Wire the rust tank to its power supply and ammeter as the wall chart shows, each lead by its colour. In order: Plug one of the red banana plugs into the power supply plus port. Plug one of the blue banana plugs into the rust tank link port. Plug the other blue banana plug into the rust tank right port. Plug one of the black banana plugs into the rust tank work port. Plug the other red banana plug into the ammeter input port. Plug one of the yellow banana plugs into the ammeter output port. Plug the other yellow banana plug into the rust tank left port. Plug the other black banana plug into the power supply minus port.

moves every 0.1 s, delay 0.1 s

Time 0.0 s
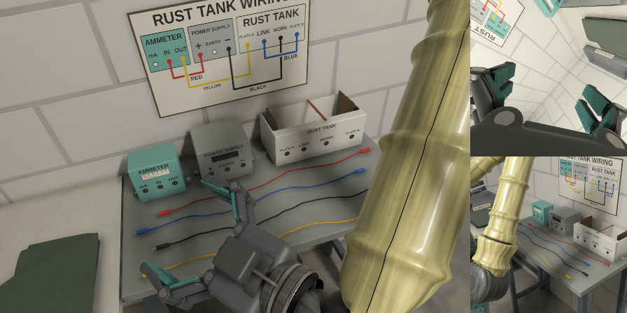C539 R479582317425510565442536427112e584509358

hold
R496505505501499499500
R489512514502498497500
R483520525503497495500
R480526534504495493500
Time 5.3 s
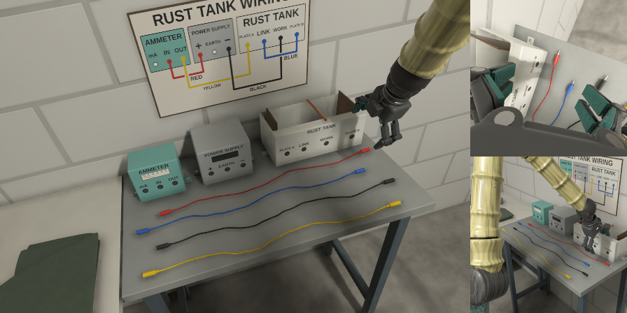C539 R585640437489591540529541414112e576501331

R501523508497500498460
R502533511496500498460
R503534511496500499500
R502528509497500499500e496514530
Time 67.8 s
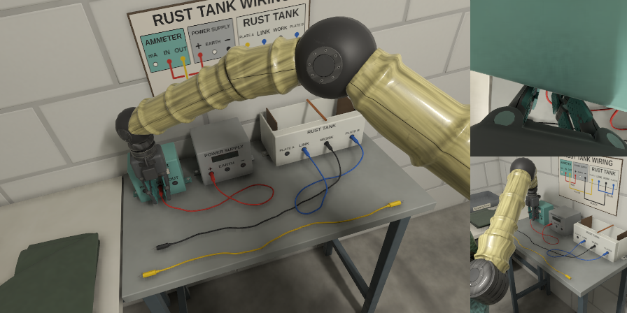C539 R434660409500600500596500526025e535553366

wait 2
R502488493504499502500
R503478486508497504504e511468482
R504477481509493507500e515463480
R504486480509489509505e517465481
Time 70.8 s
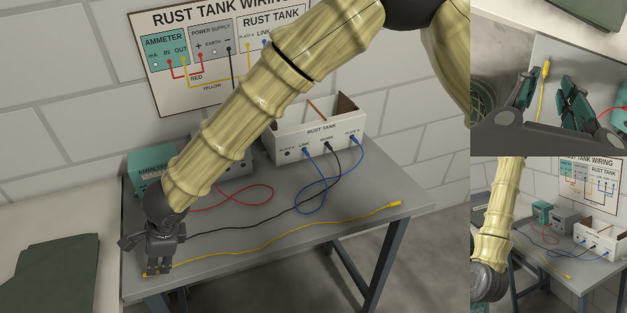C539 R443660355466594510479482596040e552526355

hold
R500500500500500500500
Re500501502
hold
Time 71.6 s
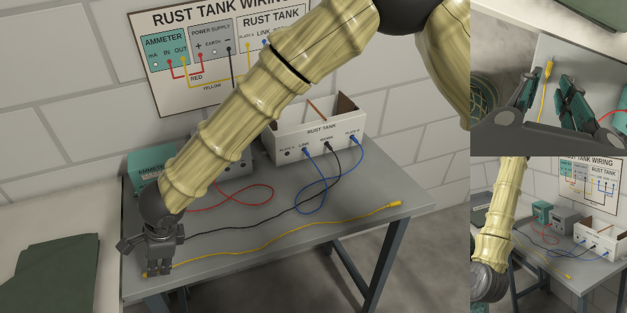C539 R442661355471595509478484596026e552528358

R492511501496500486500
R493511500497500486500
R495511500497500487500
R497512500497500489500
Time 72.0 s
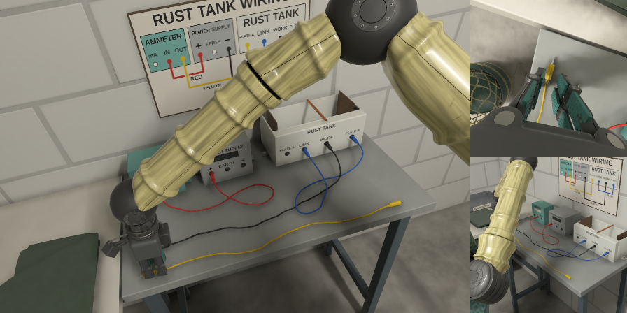C539 R439665355491600503476495597024e545540365

R499512500498500492500
R500509499
R500505499
R501503500500500500490
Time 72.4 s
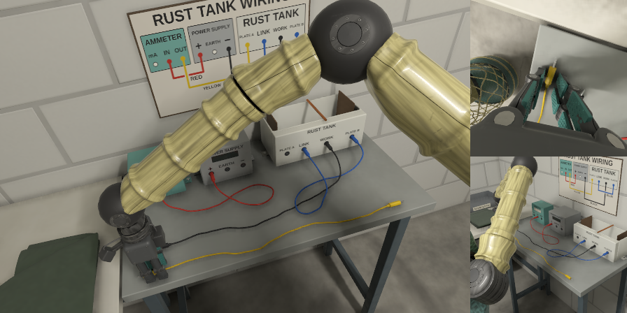C539 R438669355501600500475500597024e540547367

R501503500500500500476
hold
hold
hold
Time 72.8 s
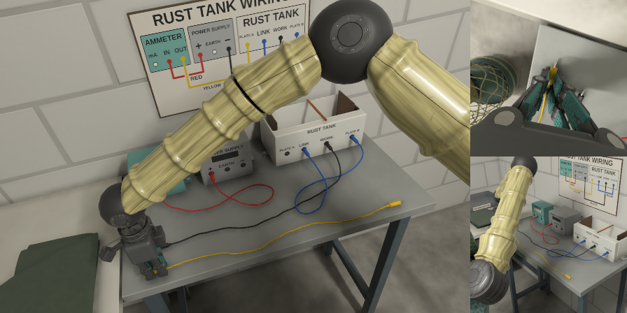C539 R438669355500600500475500597010e540547367

hold
R500490503500502501500e506495503
R500478507500504504500e514487505
R500474515500507508500
R500480522501510512500
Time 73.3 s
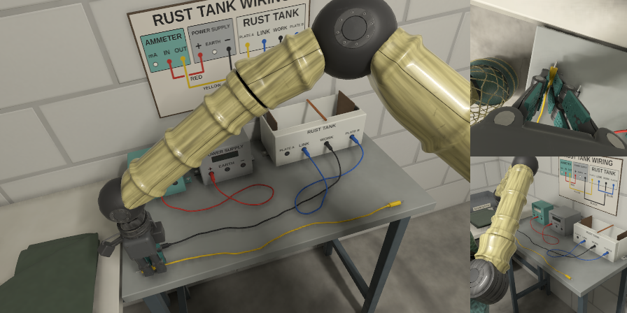C539 R438665357498600500478500598010e542545367

R499485526501512513500
R500487526501512514500
R500487526502512513500
R500487526502513512500
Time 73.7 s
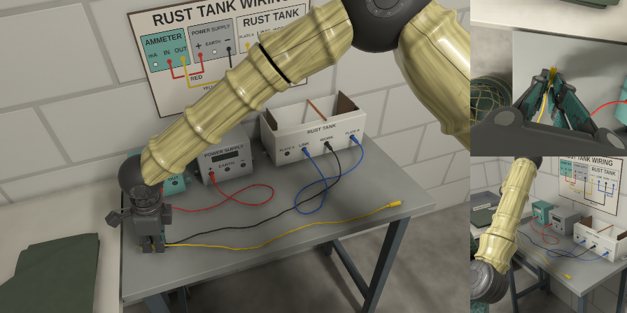C539 R438658367480598504495495600010e551536368

R500489525501515511500
R501491523501516509500
R502493521500516507500
R502495518498517506500e502491487
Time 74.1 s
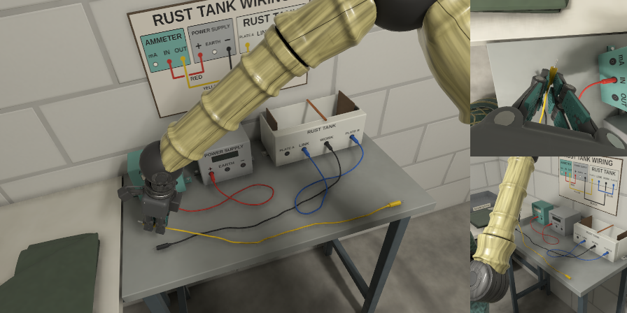C539 R439654377467594511515494599010e556528363

R502496517497517505500
R503497516496517504500
R503497513495517504500
R503500511494517503500
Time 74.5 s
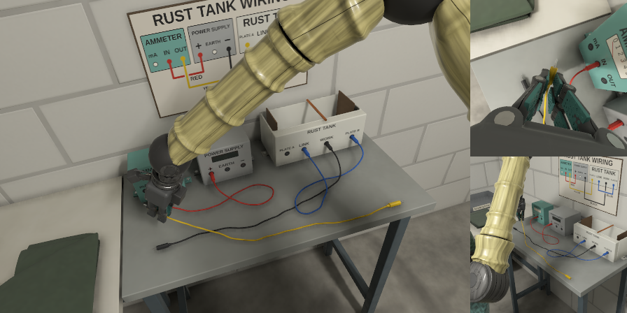C539 R440652385463591517539499592010e556525358

R503501511494516502500
R504501511495516501500
R505501510495517500500
R505502509495518499500
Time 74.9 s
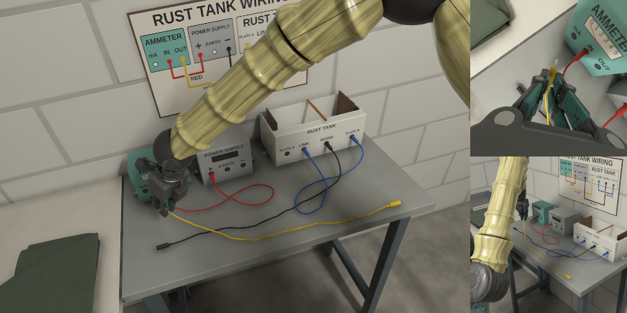C539 R442652391464591519563509577010e554524355

R506504508495517497500
R507505508495516495500
R507505506494515493500e493507503
R508506505494515492500
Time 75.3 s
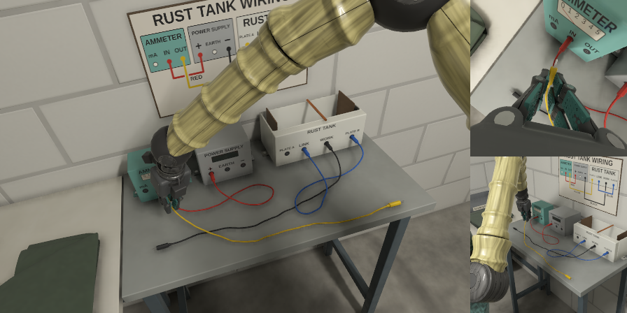C539 R445653394472594520581512557010e551525352

R509508505493514491500
R509509504492513490500
R507508504492512490500
R506507505492511491500
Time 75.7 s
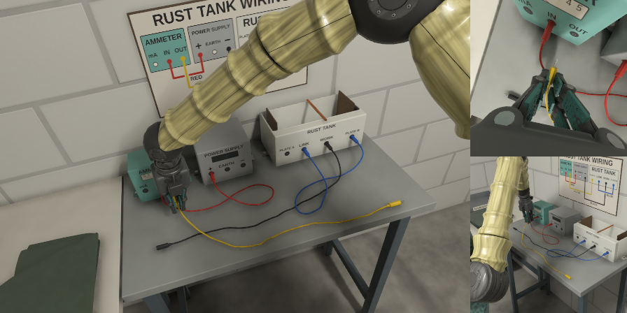C539 R449656396489598513592506538010e548529355

R503507507491507493500
R500506510492504495500
R499504509495502498500
R499501504
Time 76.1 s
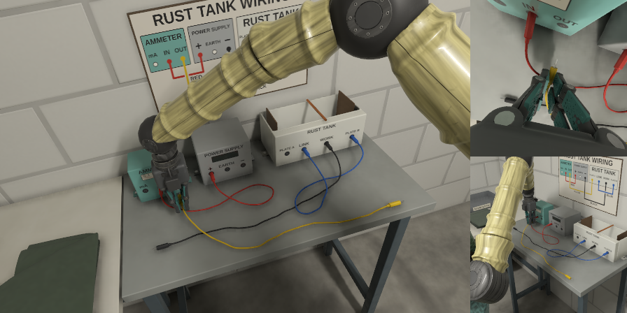C539 R450659399500600501596499526010e545537362

R499498500
R499499500
hold
hold
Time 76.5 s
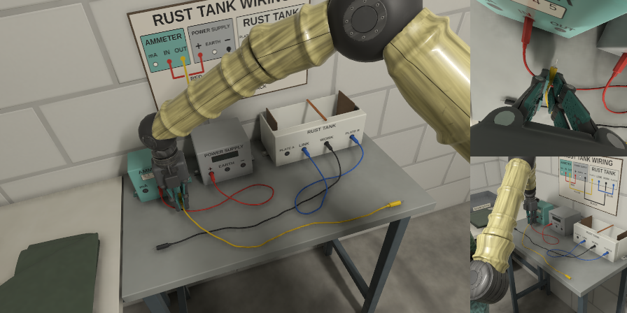C539 R450660400500600500597500526010e545538364

hold
hold
hold
R494500510
R488500519
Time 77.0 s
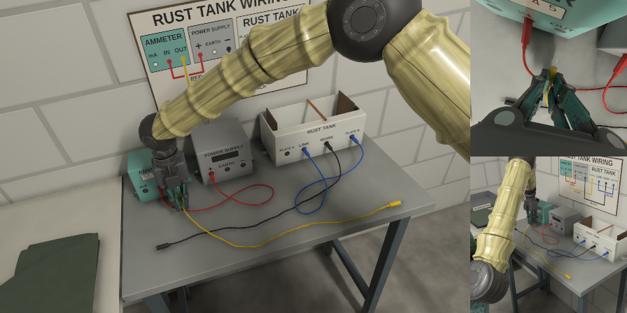C539 R450660401500600500597500526010e545538364

R488501520
R491500517500500500500
R495499513
R496499513
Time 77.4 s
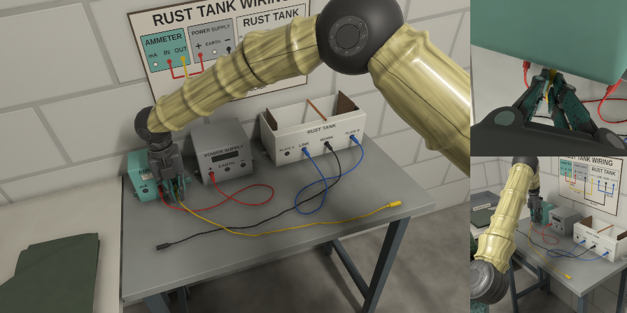C539 R445660409501600499597500526010e543544367

R496500514
R496500513
R497500511
hold
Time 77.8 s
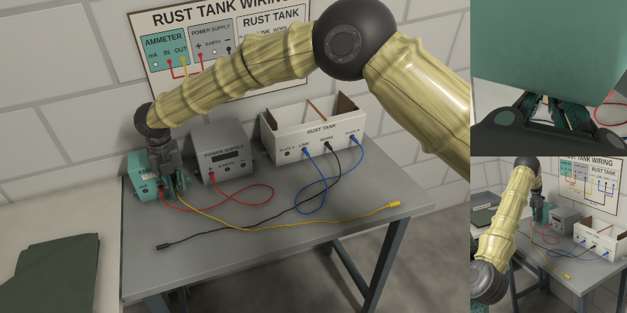C539 R444660413501600498597499526011e542548369

hold
R499500503
R500500499
R501500498
hold
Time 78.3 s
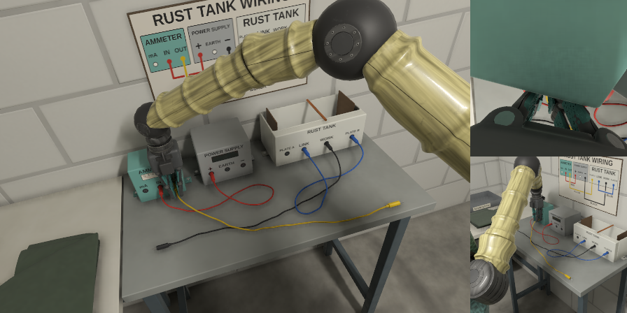C539 R444660413501600499597500526010e542547369

hold
R501499499500500500514
hold
hold
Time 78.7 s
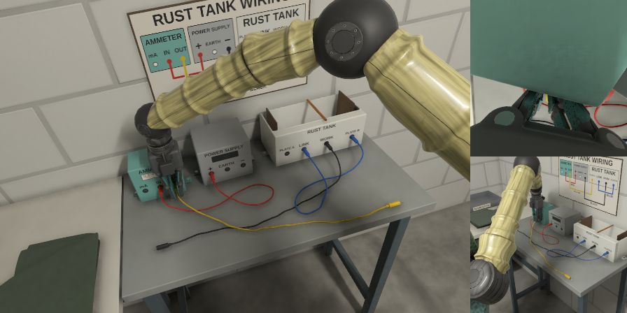C539 R444660413500600500596500526012e542547369

hold
R500500500
R500500500
hold
hold
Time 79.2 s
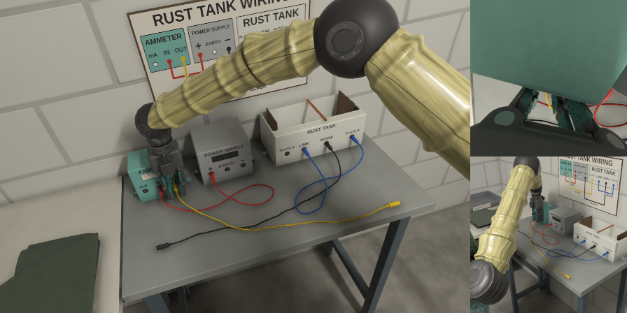C539 R444660412500600500597500526025e542546369

R504488495504501502500e507484492
R510477490507502505505
R522476490507504509500
R533485494506506513509
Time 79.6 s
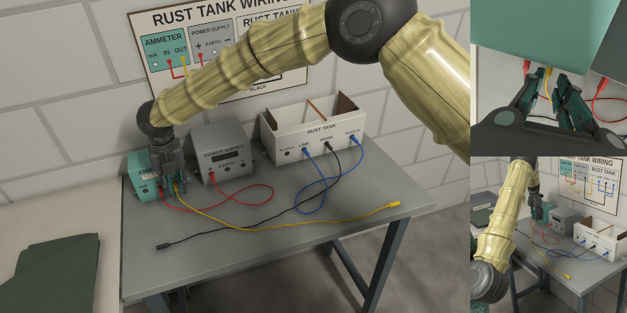C539 R447654410495600506597503524030e545540365

R539492497505508515500
R541493497504509514503
R543492495504511512500
R546494496503513510500
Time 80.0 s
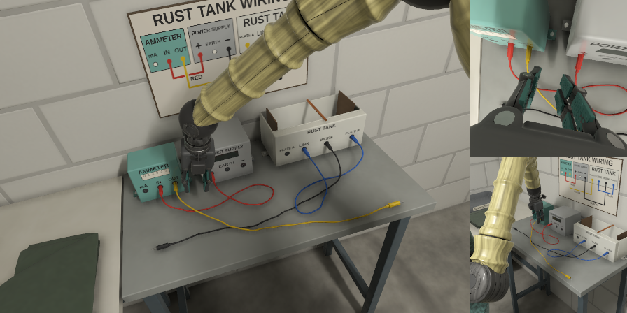C539 R464650407476596517597522513038e560521357

R550496496501515508500
R551497496500517505500
R551498496498517502500
R550499495496517500503
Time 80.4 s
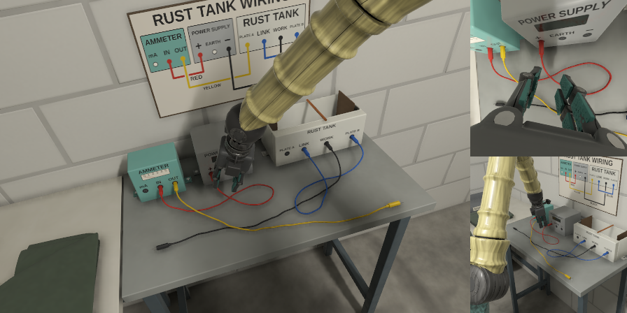C539 R486648405471592525594532491038e570508345

R550500496495517499500
R549500496495517499500e518487486
R548500495495517500500e519488489
R549500495495517500500e519489489
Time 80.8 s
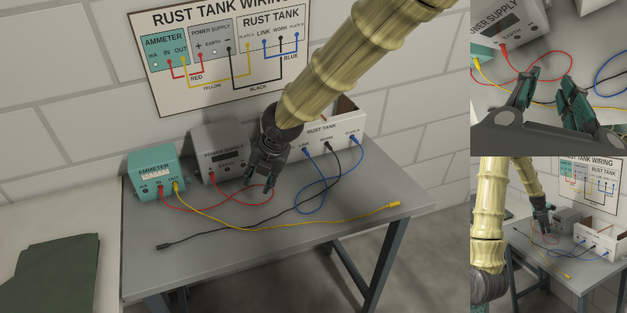C539 R505648402476593526589532468041e578502337

R549500496495518500500
R549500496495518500500
R548500495495517501500
R549500496495517501500
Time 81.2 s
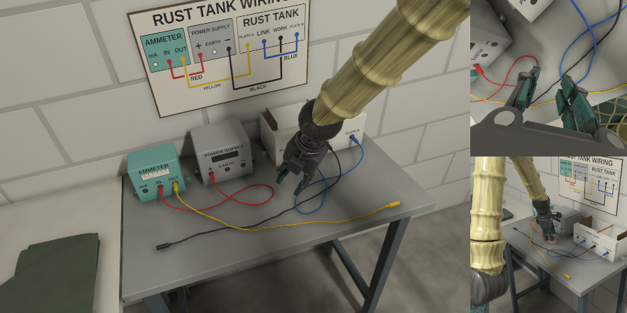C539 R528648399481595525575530441041e587497332

R549501496495517501500
R549502495495517501500
R550504495494517500500
R551505496494516499500
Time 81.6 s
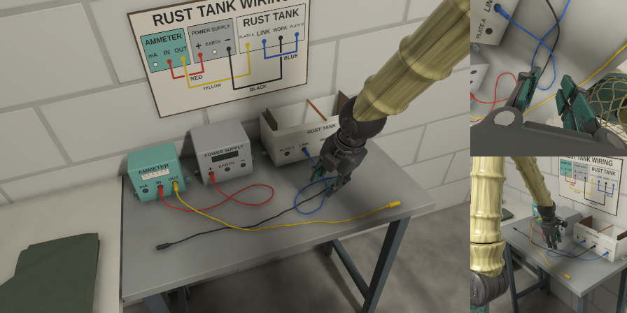C539 R550648396484596522557527422041e597493329

R551508496493515497500e515497502
R550511495492514496500e511499506
R548513495491513494500e506501510
R545515496491511494500e502503513
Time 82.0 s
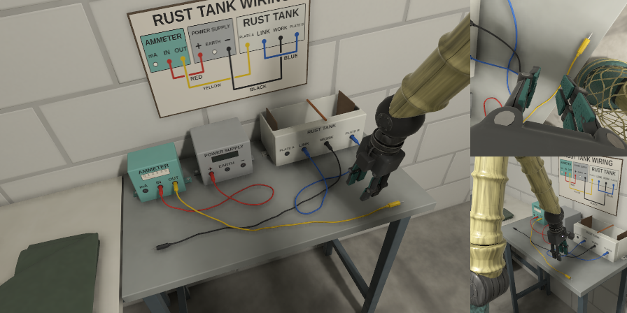C539 R572652393491599514538516409041e606492330

R537513497492509495500e500504513
R529510497493507495500e499504511
R518506498e498503507
R508503499498501498500e497501503
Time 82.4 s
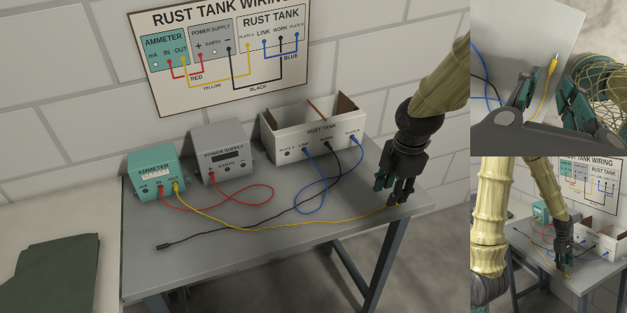C539 R587657391498600503527504404041e608493336

hold
hold
hold
hold
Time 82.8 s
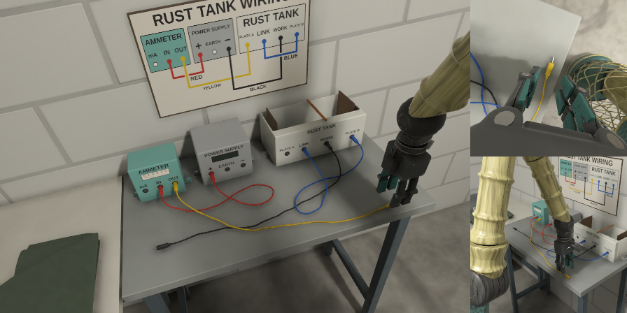C539 R588658391499600502527502404041e608493336

R498513502499502499483
R496526504498504499500
R496528504498503499500
R499521501498502500500
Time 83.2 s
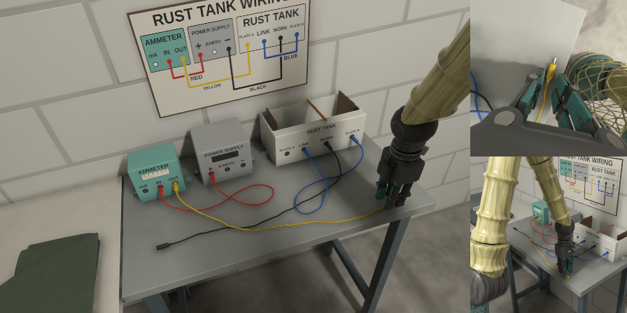C539 R587663392500600501524501403024e604496343

R501511498
R500506499
hold
R499503500500500500490
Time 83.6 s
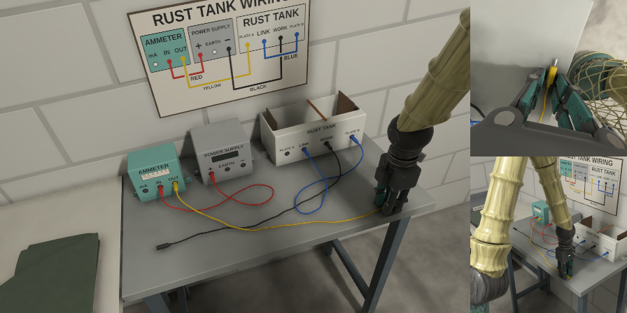C539 R587669392500600499522499403024e601499349

R499503501500500500490
R500503500500500500478
hold
R500502500
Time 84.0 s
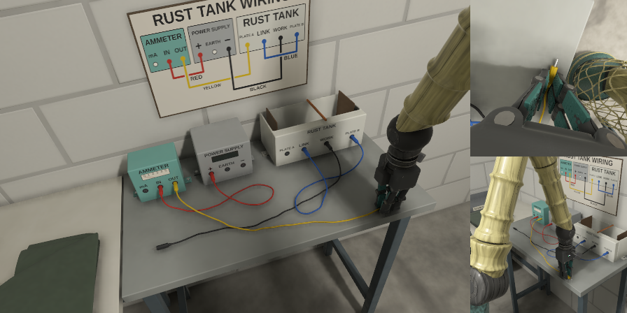C539 R587669392500600499522499403011e601499349

hold
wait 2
R497489503501498500500
R493477506503496501500
R487475512507493501500
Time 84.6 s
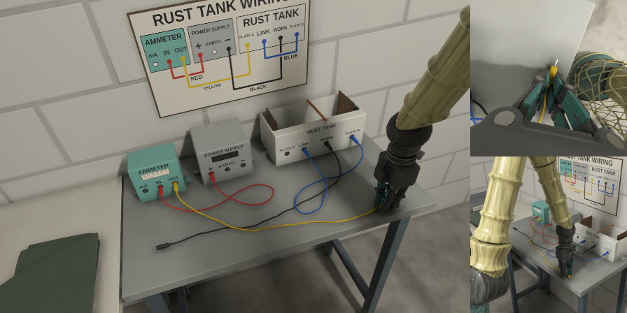C539 R586666393500600500524500403010e601499348

R481480518511489502500
R476485523512487502500
R476487523512487503500
R477487521512486504500
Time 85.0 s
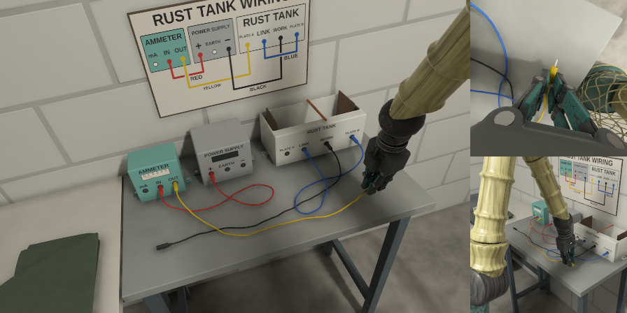C539 R578658402497599515540515409010e600495338

R477488520511485504500
R478490519509484502500
R479492517507484501500
R480493514506484500500
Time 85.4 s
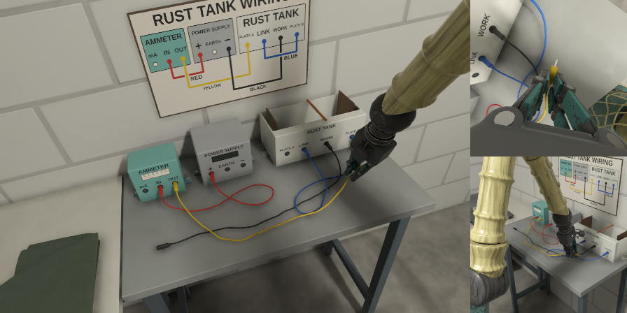C539 R568653411489595528558529424010e602495338

R482495512506483499500
R483497511505483497500
R484498510504483496500
R485499508503483496500
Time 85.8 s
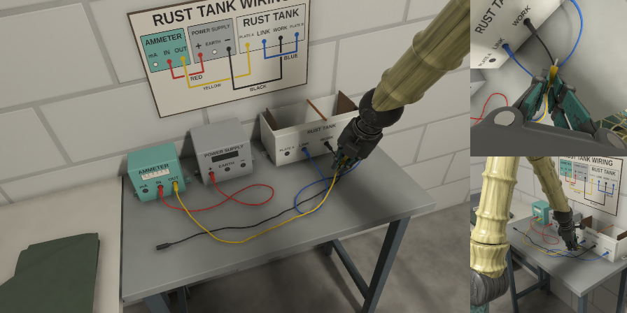C539 R562652416484594531574532441010e603496341

R486499506503483496500
R487500505503483496500
R486501504503483495500e504504512
R486502504502483495500e505505514
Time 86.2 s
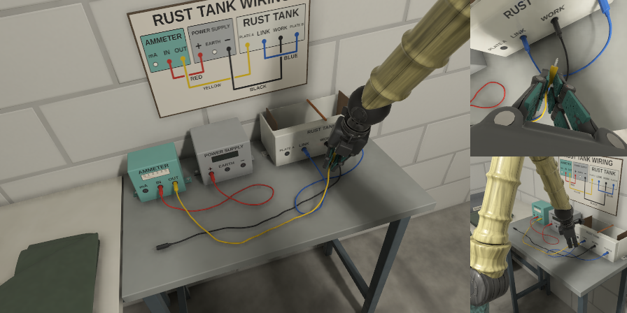C539 R555651419482593531590528466010e603497345

R486502504501483495500
R485502502499483495500
R484504501498483494500
R484506500497484494500
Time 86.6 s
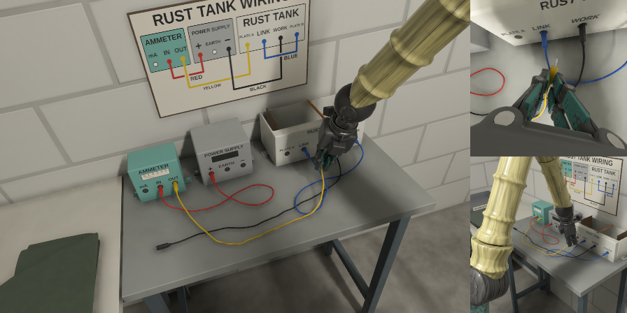C539 R549653421482595526597521491010e606500352

R484506498496485493500
R484506496494486492500
R484507496493486491500
R485509497493487490500
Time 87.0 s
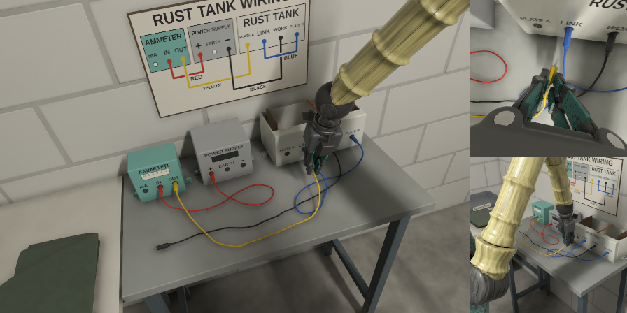C539 R542655420489598515599510512010e608504362

R485509499492489490500
R488507503492492493500
R492506507493496496500e502518527
R497504507495499498500
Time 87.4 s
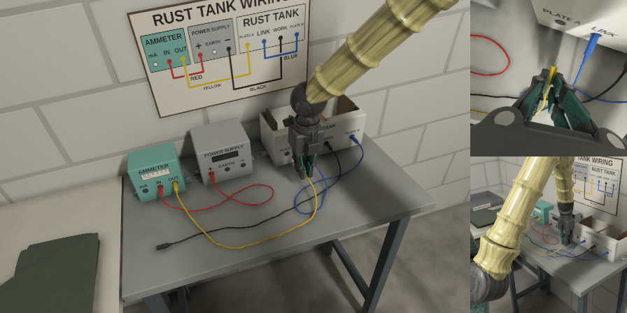C539 R536659421499600502597500526010e605512373

R499501504
R498499501
hold
R500500500
